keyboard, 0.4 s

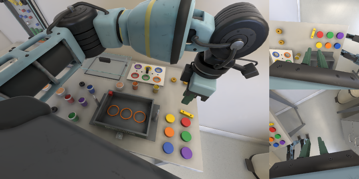R 428 248 -10, 0 100 0, 91 0 -40, 26. L 168 301 192, -1 100 0, -41 0 -91, 20. Base. Camera 430, 0 80 60, 100 0 0

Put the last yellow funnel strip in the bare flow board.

L> d41 f51 s6 e5
